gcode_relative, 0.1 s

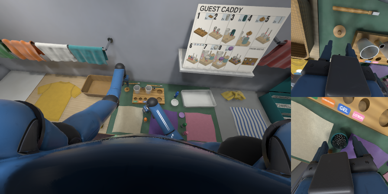R 410 5 84, 17 12 -98, 57 -82 0, 78. L 635 242 119, 0 0 -100, -1 -100 0, 44. Base. Camera 95 5 902, 47 3 -88, 7 -100 0

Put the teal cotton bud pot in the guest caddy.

T1 G91 G1 X1.2 Y1.0 Z-7.7 A0.0 B0.0 C0.0 S73.8
